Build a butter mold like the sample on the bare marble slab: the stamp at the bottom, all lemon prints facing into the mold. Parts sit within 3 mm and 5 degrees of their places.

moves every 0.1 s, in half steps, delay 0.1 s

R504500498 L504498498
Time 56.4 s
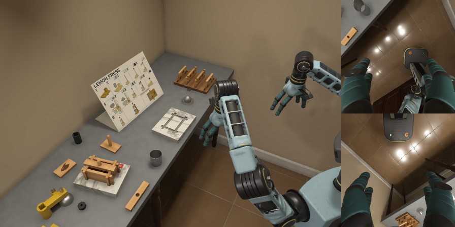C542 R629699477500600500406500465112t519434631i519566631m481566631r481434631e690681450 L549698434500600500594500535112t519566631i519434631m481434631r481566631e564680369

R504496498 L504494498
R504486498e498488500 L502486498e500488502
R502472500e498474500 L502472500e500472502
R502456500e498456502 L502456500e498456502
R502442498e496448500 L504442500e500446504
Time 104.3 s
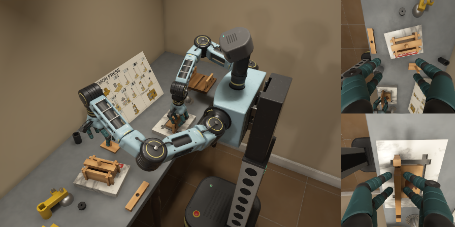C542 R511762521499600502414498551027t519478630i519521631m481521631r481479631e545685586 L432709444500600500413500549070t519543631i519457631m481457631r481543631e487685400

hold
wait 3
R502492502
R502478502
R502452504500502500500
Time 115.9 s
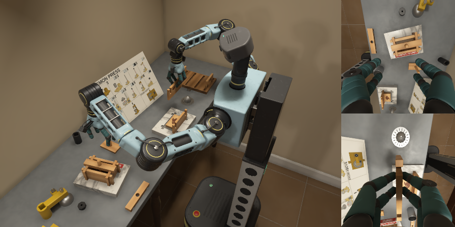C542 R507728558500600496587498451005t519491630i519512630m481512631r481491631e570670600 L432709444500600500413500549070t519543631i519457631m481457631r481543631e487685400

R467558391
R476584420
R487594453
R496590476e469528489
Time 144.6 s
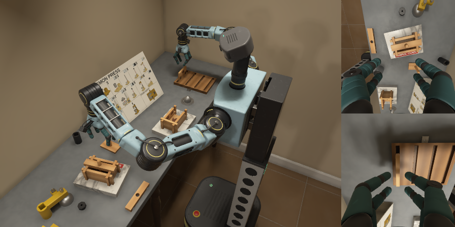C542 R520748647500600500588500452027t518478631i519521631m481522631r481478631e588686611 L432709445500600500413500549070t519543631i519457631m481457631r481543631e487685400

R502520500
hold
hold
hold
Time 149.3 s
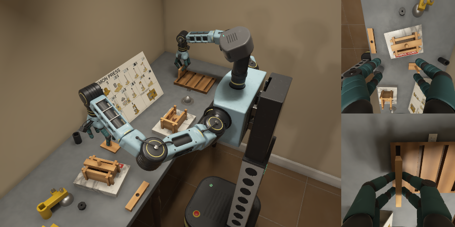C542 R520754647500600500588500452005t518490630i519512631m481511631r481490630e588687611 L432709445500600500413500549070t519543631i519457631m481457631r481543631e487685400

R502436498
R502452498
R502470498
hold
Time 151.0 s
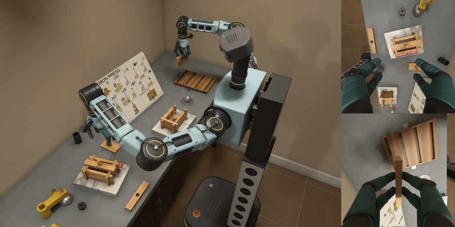C542 R519728631500600500569500428005t518490630i519512631m481511631r481490630e593678610 L432709444500600500413500549070t519543631i519457631m481457631r481543631e487685400

R493498372498552500500
R495498372496552500500
R495498372496552498500e487480493
R495500372496552498500e481474490
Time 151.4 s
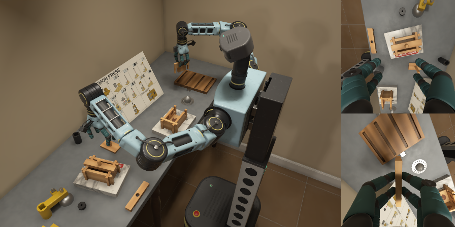C542 R517727609500600500543501410005t518490630i519512630m481511631r481490630e594676609 L432709444500600500413500549070t519543631i519457631m481457631r481543631e487685400

R493500372496552498500
R493500374496554500500
R495500374496552500500
R495500374498552500500
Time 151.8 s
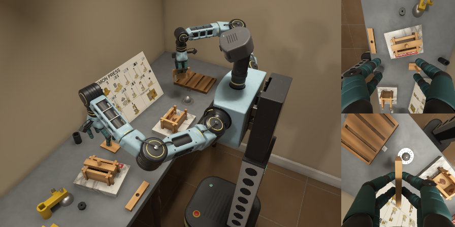C542 R516727589500600500515500401005t518490630i519512630m481511631r481490630e590672607 L432709444500600500413500549070t519543631i519457631m481457631r481543631e487685400

R495500374498552500500
R493500372498552500500
R493498372496552500500e444460466
R495500374496552500500e442458460
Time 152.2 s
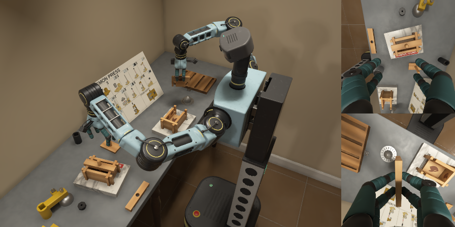C542 R514727569500600500487500401005t518490630i519512630m481511631r481490630e581666603 L432709444500600500413500549070t519543631i519457631m481457631r481543631e487685400

R495504378496552500500
R496512386496548500500
R496530406496540500500
R497546430496530502500
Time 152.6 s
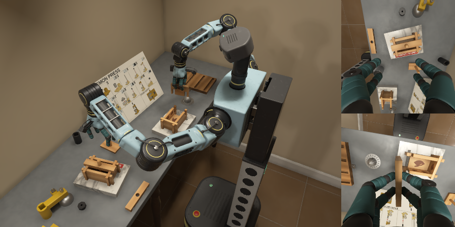C542 R513728550500600499460499408005t518490630i519512630m481511631r481490630e572660596 L432709444500600500413500549070t519543631i519457631m481457631r481543631e487685400

R500556458498520502500
R502556478
R503548492
R504536498498502500500
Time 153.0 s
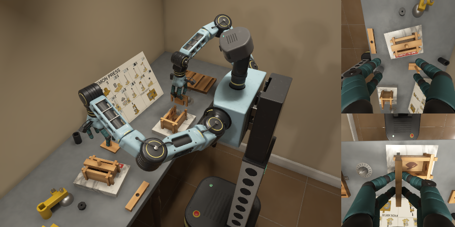C542 R513737543499600499450499413005t518490630i519512630m481511631r481490630e567661594 L432709444500600500413500549070t519543631i519457631m481457631r481543631e487685400

R504522500
hold
hold
Rt500520490i500468478r500530481
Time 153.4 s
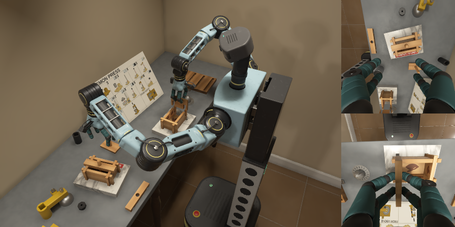C542 R513741543499600498450498413005t518490630i519512630m481511631r481490630e566662594 L432709444500600500413500549070t519543631i519457631m481457631r481543631e487685400

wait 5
R502500502
hold
hold
R502500502
R502504502
R504508502
R504510502
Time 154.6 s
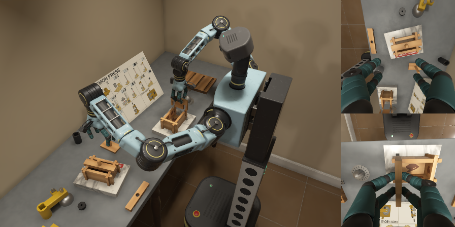C542 R513741543499600498450498413005t518490630i519511630m481511631r481490630e566662594 L432709444500600500413500549070t519543631i519457631m481457631r481543631e487685400

R504512502
R502514502
R502514500
R502514500
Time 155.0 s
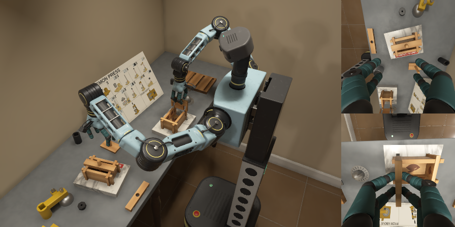C542 R513743543499600498450498413005t518490630i519511630m481511631r481490630e565663594 L432709444500600500413500549070t519543631i519457631m481457631r481543631e487685400

R502514500
R504514502
R504514502
R504514502
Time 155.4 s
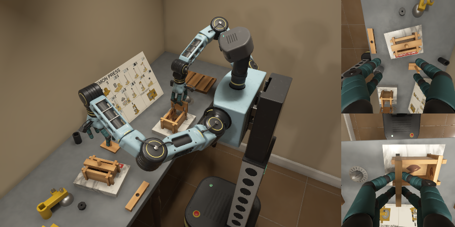C542 R513746543499600498450498413005t518490630i519511630m481511631r481490630e565664594 L432709444500600500413500549070t519543631i519457631m481457631r481543631e487685400

R502514502
R502514500
R502514500
R504514500
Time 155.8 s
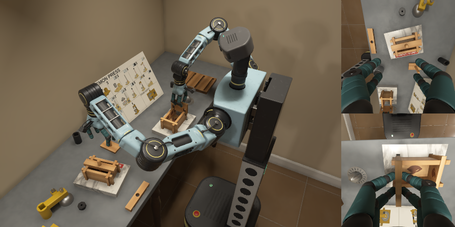C542 R513748543499600498450498413005t518490630i519511630m481511631r481490630e564665594 L432709444500600500413500549070t519543631i519457631m481457631r481543631e487685400

R504514502
R504514502
R502514502502498502500
R502516500504498500500
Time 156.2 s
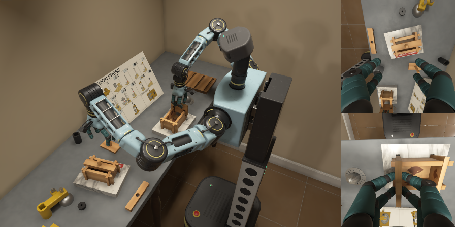C542 R513750543499600498450498413005t518490630i519511630m481511631r481490630e563665594 L432709444500600500413500549070t519543631i519457631m481457631r481543631e487685400

R502514498506500499500
R502514498506500499500e482494482
R502512498t500519491i500468477e486482477
R504514500504500502500e489470469
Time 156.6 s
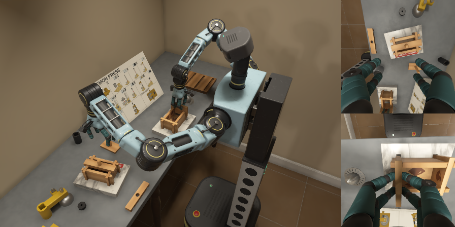C542 R513753543499600501450501413005t518490630i519511630m481511631r481490630e561665592 L432709444500600500413500549070t519543631i519457631m481457631r481543631e487685400

R504512502502500504500e494462464
R504512502503500506500e498458464
R504510502501500508500e503460468
R504510504499500510500e503464470
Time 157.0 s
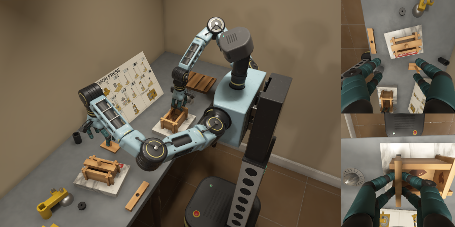C542 R513755543498600503451501413005t518490630i519511630m481511631r481490630e560660588 L432709444500600500413500549070t519543631i519457631m481457631r481543631e487685400

R504512504e501472474
R502512504499500506500e498482480
R502512502e494488483
R504510502e494490484
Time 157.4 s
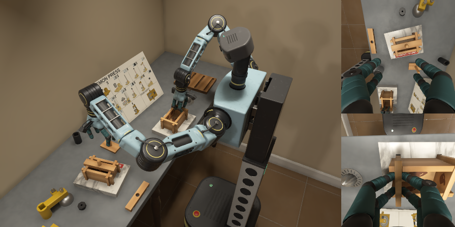C542 R513757543494600502450499413005t519490630i519511630m481511631r481490630e560655583 L432709444500600500413500549070t519543631i519457631m481457631r481543631e487685400

R506508499e494492484
R508506499500500500500e497494488
R506504499498500498500e495500494
R504506500498500496500e494508503
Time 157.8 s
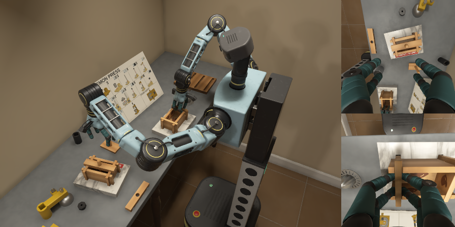C542 R513758543494600502450498413005t518490630i519511630m481511631r481490630e560653581 L432709444500600500413500549070t519543631i519457631m481457631r481543631e487685400

R502508502495500494500e491514507
R498510504495500492500
R496510504495500492500
R498508504
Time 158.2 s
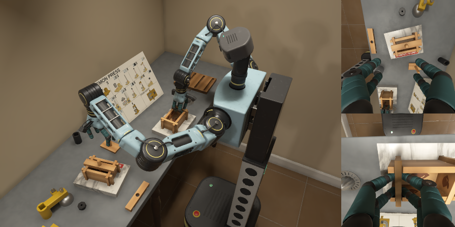C542 R513760543497600500450498413005t518490630i519511630m481511631r481490630e558656582 L432709444500600500413500549070t519543631i519457631m481457631r481543631e487685400

hold
hold
hold
hold
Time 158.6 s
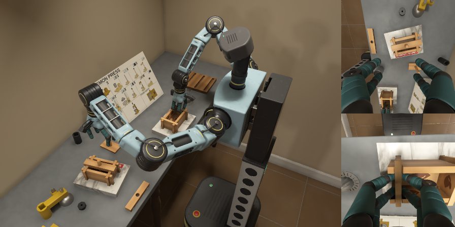C542 R513760543499600499450498413005t518490630i519511630m481511631r481490630e558656583 L432709444500600500413500549070t519543631i519457631m481457631r481543631e487685400

Rt500510496i500482491m500482492r500516493 Lt500488500i500512500m500512500r500488500
R502500502t500499500i500499500m500500501r500499500
Rt500498500i500502500m500502500r500498500 Lt500488500i500512500m500512500r500488500
Rt500496500i500504500m500504500r500496500 Lt500490500i500512500m500512500r500489500
Rt500492500i500507500m500507499r500493500 Lt500496499i500506499m500506499r500494499
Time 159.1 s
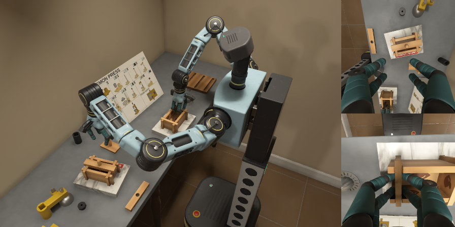C542 R513760543499600499450498413011t518487631i519514630m481514631r481487631e558656583 L432709444500600500413500549043t519529631i519470631m481470631r481530631e487685400

Rt500492500i500509500m500508499r500492500 Lt500496500i500504500m500504500r500496500
Ri500505500r500494500 Lt500495499i500507498m500507498r500493498
Rm500503500r500497500 Lt500489498i500516496m500515496r500485496
Lt500498499i500505499m500504499r500495499
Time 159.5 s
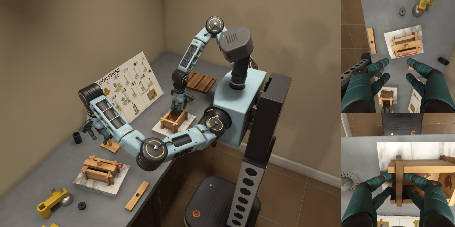C542 R513761543499600499450498413025t518479631i519521630m481521630r481480631e558656583 L432709444500600500413500549027t519522630i519479630m481479630r481521630e487685400

Lt500502501i500497501m500497501r500503501
hold
hold
L503502506m500498501
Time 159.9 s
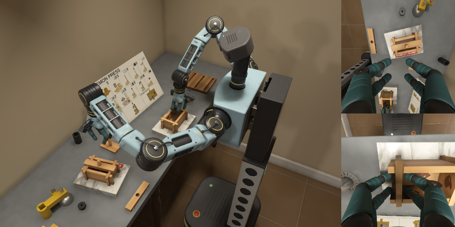C542 R513761543499600499450498413026t518479631i519521630m481521631r481480631e558656583 L432709444500600500413500549031t519524631i519477631m481477630r481523631e487685400

L501506514
R502492500 L501518532
R502480502 L502530554
R502456502 L500546576
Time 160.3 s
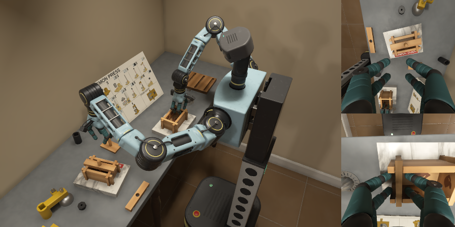C542 R513760543499600499450498413026t518479631i519521630m481521631r481480631e558656583 L432712448500600500413500549031t519524631i519476631m481476631r481524631e486685402

R502424504 L498558597
R506398516 L497566609
R512382535 L496568617
R519388566 L494568619
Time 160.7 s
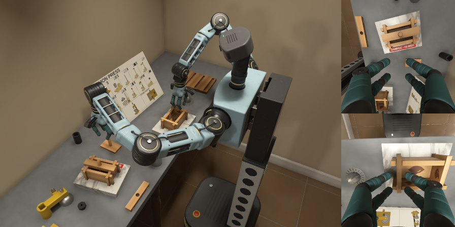C542 R513748544498600499450498413026t518479631i519521630m481521631r481480631e564653584 L431720462501600500413501549032t519524631i519476631m481476631r481524631e482686407

R526404596 L490568620502498502500
R532426619e599524564 L484568620
R536440633502500498500e596554576 L476564619
R537448639e591578579 L467562610
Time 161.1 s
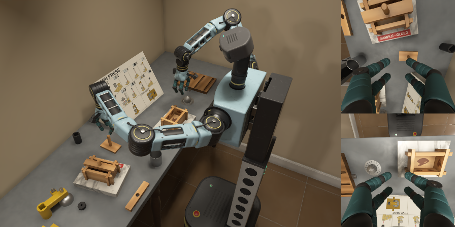C542 R517732561498600498450497413026t518479631i519521630m481521631r481480631e583654596 L428732483501600500412501548032t519524631i519476631m481476631r481524631e475688424

R537454643e582594574 L462558596
R537456643e574586557 L465560570
R539456643 L478562540
R539454643 L490556517
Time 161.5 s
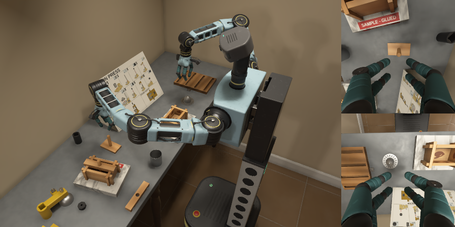C542 R522725584498600498451497413026t518479631i519521630m481521631r481480631e597668606 L422742496501600500412501548032t519524631i519476631m481476631r481524631e473691438

R539452641 L498544502
R539452639504500498500 L500528498
R537454641
R537456639
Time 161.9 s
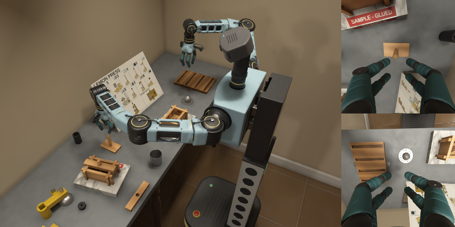C542 R528717606498600498451498413026t518479631i519521630m481521631r481480631e605673608 L422748496500600500412500548032t519524631i519476631m481476631r481524631e473694439

R534456633e504498500
R532460619504502498500
R529466602
R522474578
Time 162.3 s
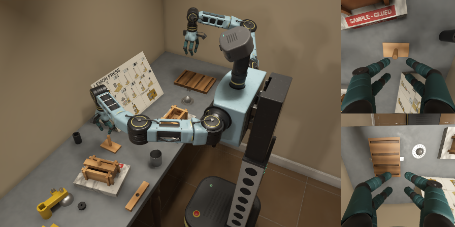C542 R533711626499600498450498413026t518479631i519521630m481521631r481480631e606674608 L422748497500600500412500548032t519524631i519476631m481476631r481524631e473694438

R516482555504500498500
R509488533
R506492517
hold
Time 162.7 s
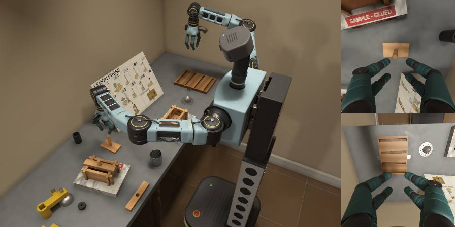C542 R535709633500600499450499413026t518479631i519521630m481521631r481480631e605673608 L422748497500600500412500548032t519524631i519476631m481476631r481524631e473694438

hold
hold
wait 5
R501498494
hold
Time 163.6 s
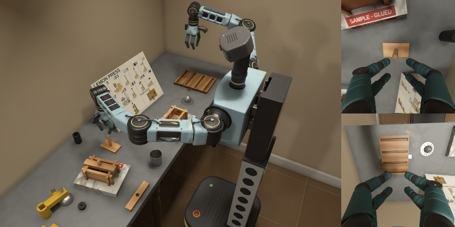C542 R535709634500600500450500413026t518479631i519521630m481521631r481480631e604673608 L422748497500600500412500548032t519524631i519476631m481476631r481524631e473694438

hold
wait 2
L506508497
L510516497
L512532497500502500500
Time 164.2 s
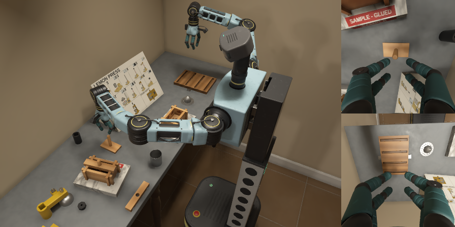C542 R535708633500600500450500413026t518479631i519521630m481521631r481480631e605673608 L422749497500600500412500548032t519524631i519476631m481476631r481524631e473694438

L512544497
L510552497
L506554497
L504542498
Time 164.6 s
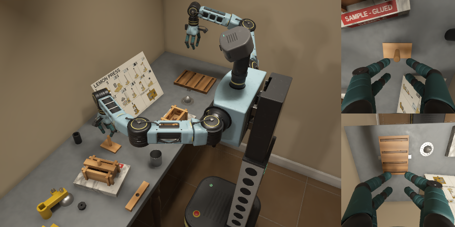C542 R535708633500600500450500413026t518479631i519521630m481521631r481480631e605673608 L424756497500600500413500549032t519524631i519476631m481476631r481524631e473697437

L502532498
hold
hold
L502502498
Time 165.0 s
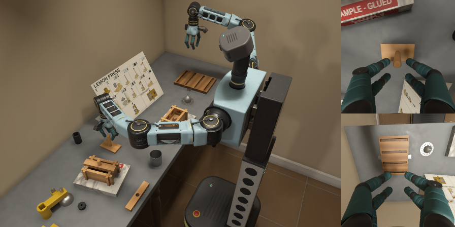C542 R535708633500600500450500413026t518479631i519521630m481521631r481480631e605673608 L424761497500600500413500549032t519524631i519476631m481476631r481524631e473699437

hold
hold
Lt500495500i500504500m500505500r500496500
hold
Lt500495500i500504500m500505500r500496500
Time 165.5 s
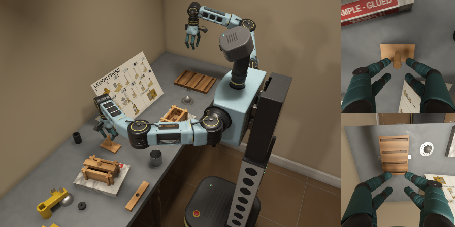C542 R535708633500600500450500413026t518479631i519521630m481521631r481480631e605673608 L424761497500600500413500549026t519520631i519478631m481479631r481522631e473699437

Lt500495500i500504500m500505500r500496500
Lt500495500i500504500m500505500r500496500
Lt500495500i500504500m500505500r500496500
Lt500495500i500504500m500505500r500496500
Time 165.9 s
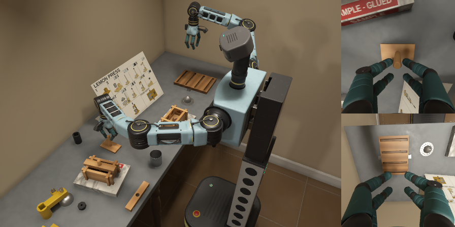C542 R535708633500600500450500413026t518479631i519521630m481521631r481480631e605673608 L424761497500600500413500549016t519515631i519483631m481484631r481517631e473699437

Lt500495500i500504500m500505500r500496500
Lt500499500i500499500m500505500r500496500
Lt500501500m500505500r500496501
Lm500505500r500496501
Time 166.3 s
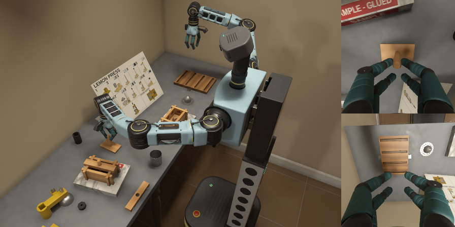C542 R535708633500600500450500413026t518479631i519521630m481521631r481480631e605673608 L424761497500600500413500549015t519513632i519482631m481490631r481513631e473699437

Lm500505500r500496500
Lm500505500r500494500
Lr500494500
Lr500495500
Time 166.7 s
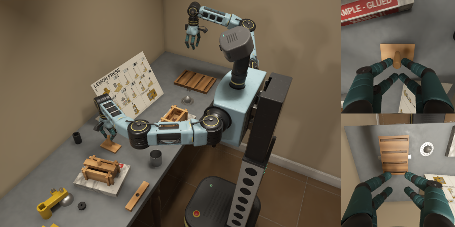C542 R535708633500600500450500413026t518479631i519521630m481521631r481480631e605673608 L424761497500600500413500549016t519514632i519482631m481494631r481508632e473699437

Lt500494498i500507498m500507497r500493497
Lt500486494i500520492m500519489r500482489
Lt500498500i500501500m500503499r500497499
Lt500493497i500512495m500514493r500486493
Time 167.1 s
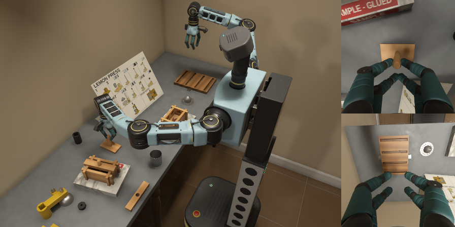C542 R534708633500600500450500413026t518479631i519521630m481521631r481480631e605673608 L424761497500600500413500549011t519511631i519484631m481495631r481506631e473699437

Lt500485493i500523489m500524486r500475486
Lt500480489i500530484m500531479r500468479
hold
L502494498t500487494i500522490m500523486r500477486
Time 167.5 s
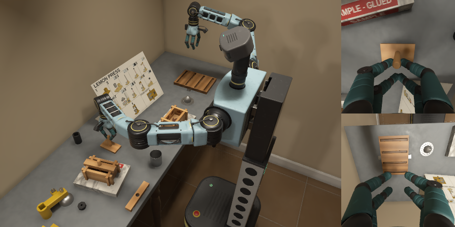C542 R535708633500600500450500413026t518479631i519521630m481521631r481480631e605673608 L424761497500600500413500549010t519510630i519485630m481496631r481505631e473699437

L502484498t500493497i500513495m500515492r500485492
L502470498
L502458498
L502444498
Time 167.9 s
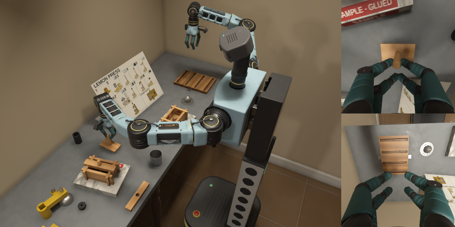C542 R534708633500600500450500413026t518479631i519521630m481521631r481480631e605673608 L424758496500600500413500549011t519511630i519484630m481495631r481506631e473698437

L502434498498500500500
L502436498
L502448500
L502466498
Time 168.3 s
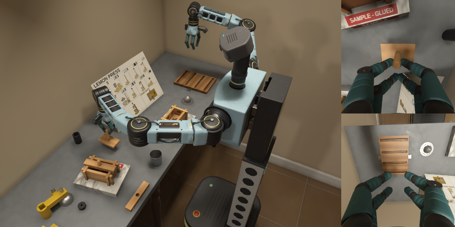C542 R535708633500600500450500413026t518479631i519521630m481521631r481480631e605673608 L424748496500600500413500549011t519511630i519484630m481495631r481506631e473694437

Lt500491496i500515494m500517491r500483491
L502492498t500489495i500518492m500520489r500480489
Lt500487494i500521490m500523486r500477487
Lt500492497i500514495m500515492r500484492
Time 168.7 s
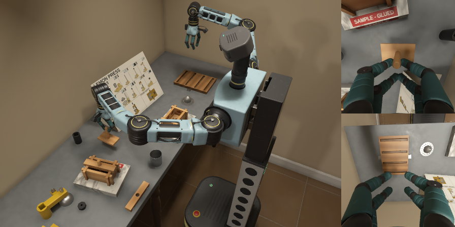C542 R535708633500600500450500413026t518479631i519521630m481521631r481480631e605673608 L424746497500600500413500549011t519511630i519484630m481495631r481506631e473693437

hold
L502496498
L502486498500502500500
L504472498500504500500
L510446499502514500500
L519424504502524502500
